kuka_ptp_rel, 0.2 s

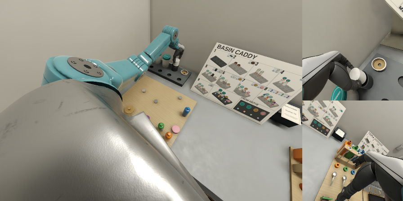R joints 26 57 0 123 53 -91 27, 461 -371 201, 1 0 -100, 100 0 1, 96, tips 15 -12 123, 21 106 124, 4 106 125. L joints 53 36 -6 59 33 -69 -4, 630 495 105, 1 0 -100, -99 -16 -1, 23, tips 14 -20 124, 15 -71 125, 6 -44 66. Torso joints 315. Base. Camera 106 59 539, 32 47 -82, 83 -56 0

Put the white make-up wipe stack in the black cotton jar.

L: PTP_REL {A1 -0.21, A2 -0.21, A3 -0.02, A4 -0.53, A5 -0.05, A6 0.71, A7 -0.18}
L: GRIP(8.2)
L: SET_thumb({thumb_x 0.9, thumb_y 0.8, thumb_z 0.9})
